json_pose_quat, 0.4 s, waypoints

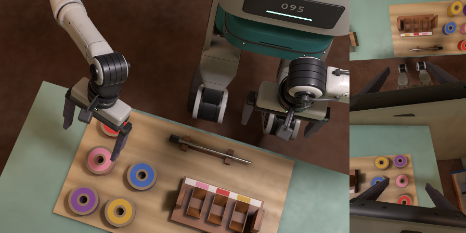R 469 -387 144, 35 -20 -92, -35 -93 7, 128. L 368 26 244, 0 0 -100, 0 -100 0, 128. Camera 745 -121 1272, -32 -7 -95, -23 97 0
{"right": {"position": [0.469, -0.387, 0.144], "rotation": [0.068, 0.965, -0.168, 0.191], "gripper": 0.128}, "left": {"position": [0.368, 0.026, 0.244], "rotation": [0.000, -1.000, -0.001, 0.000], "gripper": 0.128}}

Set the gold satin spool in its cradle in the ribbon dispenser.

{"right": {"position": [0.517, -0.354, 0.134], "rotation": [0.091, 0.935, -0.225, 0.257], "gripper": 0.094}, "left": {"position": [0.327, 0.067, 0.244]}}
